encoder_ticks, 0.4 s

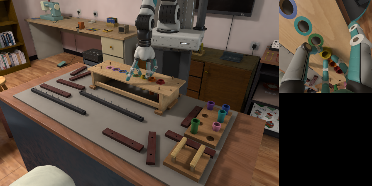R joints 1 18 127 0 35 -78, 470 -9 141, 0 0 -100, 23 97 0, 36, tips 0 -26 146, 93 -30 143, 15 21 146, -15 22 146, -98 -32 141. Torso joints 711. Base. Camera 1354 310 571, -81 -32 -50, -36 93 0
2064,2250,3496,2049,2446,1161,36,0,-26,146,93,-30,143,15,21,146,-15,22,146,-98,-32,141,711,0,0,2048

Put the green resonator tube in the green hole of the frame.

2020,2237,3441,2049,2514,1206,64,0,-40,146,111,-36,131,24,32,146,-24,32,146,-109,-35,133,711,0,0,2048
